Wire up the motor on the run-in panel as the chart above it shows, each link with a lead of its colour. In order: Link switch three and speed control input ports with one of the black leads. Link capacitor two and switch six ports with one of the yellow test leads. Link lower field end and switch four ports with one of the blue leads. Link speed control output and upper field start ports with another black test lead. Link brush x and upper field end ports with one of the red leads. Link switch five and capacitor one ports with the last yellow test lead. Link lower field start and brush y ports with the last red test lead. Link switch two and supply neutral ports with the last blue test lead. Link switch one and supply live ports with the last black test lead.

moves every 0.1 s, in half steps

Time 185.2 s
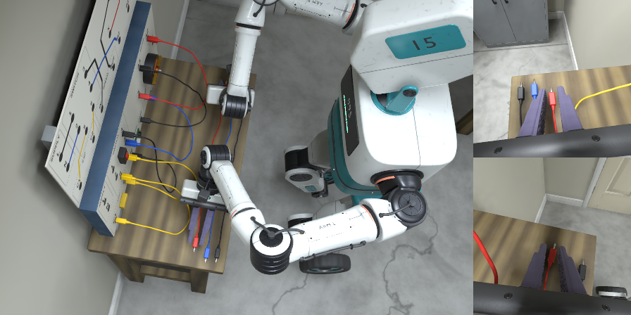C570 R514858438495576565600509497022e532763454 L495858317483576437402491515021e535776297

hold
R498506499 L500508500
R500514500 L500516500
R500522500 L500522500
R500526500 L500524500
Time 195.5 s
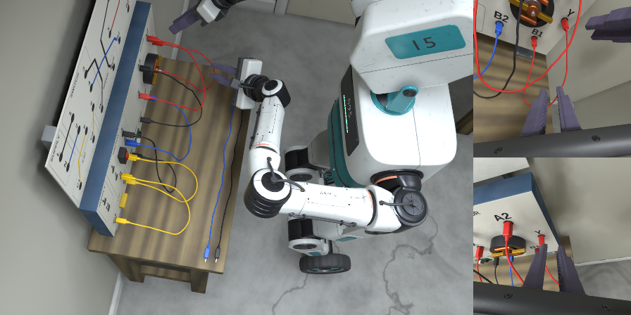C570 R477810455435576500536530588019e574755507 L506830433443560557510437577018e532767325

R540486514501510498500 L548466442492482493500
R551488516501508498500 L529460422489476491500
R555488513503508499500 L517456411487472490500
R557488513504508498500 L514456404485470489500e522436474
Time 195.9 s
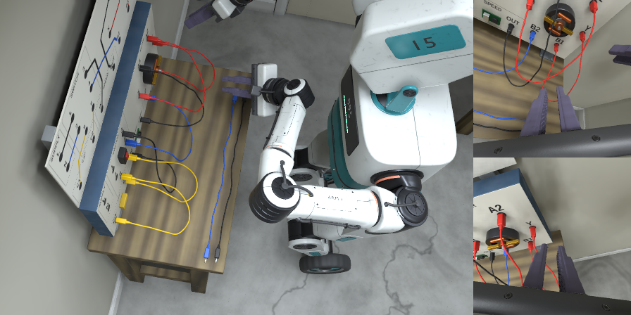C570 R487808457436577505541529586019e580757511 L512822419439566544495441581018e534757320

R556492512502510497500 L512460403485468489500e523440472
R553500508502512497500 L510470404485468489500e519458472
R549514499503520495500 L503490403485468489500
R545528487504526493500 L497510401485466489500
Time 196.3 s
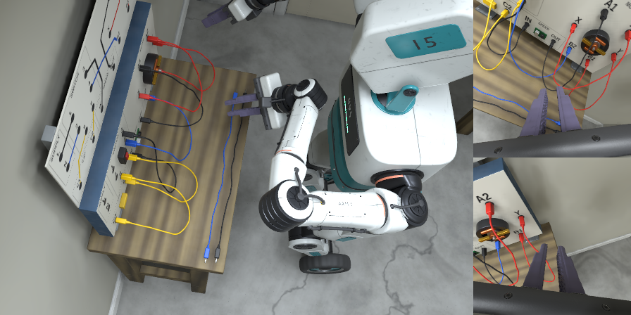C570 R499808459439578513551526582019e583757512 L515816397436574522471451582018e538747313

R540542479506532494500e449454461 L493528401485466489500
R537550475507536492500e432446446 L492538403485466489500
R537552473505536491500e423452434 L492540403485466489500
R538552474505536491500 L492540403484466491500
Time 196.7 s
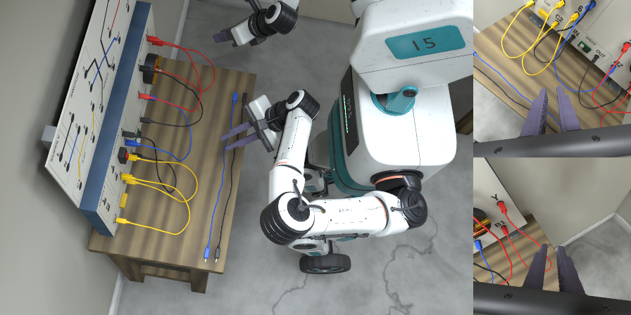C570 R509820453450580533574519565019e569747501 L513824373441580494444464575018e539748307

R538552474504538493500 L492540403484466491500
R538552474504538493500 L491540404485468489500
R537550473505536491500 L491540404487468490500
R537550473505536491500 L491540404487466490500
